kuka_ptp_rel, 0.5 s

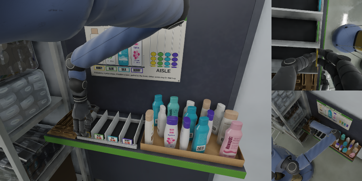R joints 87 18 -118 105 -62 -8 -5, 625 -1 51, -4 1 -100, -100 0 4, 0, tips 0 -10 176, 15 10 177, -15 9 178. Torso joints 907. Base. Camera 59 -416 605, 87 23 -45, 24 -97 -2

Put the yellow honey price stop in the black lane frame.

PTP_REL {A1 -0.27, A2 -0.03, A3 -0.09, A4 -0.29, A5 0.15, A6 -0.15, A7 -0.25}
SET_thumb({thumb_x 0.0, thumb_y -26.5, thumb_z 14.9})
SET_index({index_x 0.0, index_y 23.0, index_z 10.9})
SET_middle({middle_x 0.0, middle_y 24.9, middle_z 11.9})
